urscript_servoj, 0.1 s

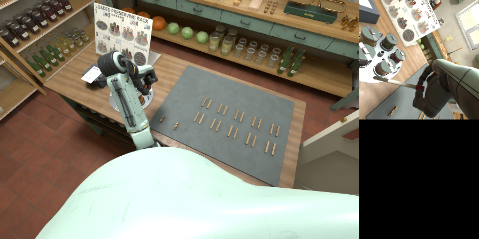R joints -8 27 109 -34 -113 8, 621 -31 185, -23 -25 -94, 88 -46 -9, 1, tips 22 41 128, 26 69 131, 8 54 75, -13 52 68. Torso joints 653. Head -17 60. Camera 94 -19 796, 48 -14 -87, -29 -96 0
servoj([-0.1377, 0.4639, 1.9077, -0.5971, -1.9641, 0.1458])
rq_move(252)
set_thumb([0.022, 0.041, 0.128])
set_index([0.026, 0.069, 0.131])
set_middle([0.008, 0.054, 0.075])
set_ring([-0.013, 0.052, 0.068])
set_torso([0.653])
set_head([-0.2892, 1.0502])

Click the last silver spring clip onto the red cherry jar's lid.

servoj([-0.2161, 0.5477, 1.7840, -0.7271, -1.9358, 0.0666])
rq_move(255)
set_thumb([0.025, 0.052, 0.123])
set_index([0.026, 0.057, 0.124])
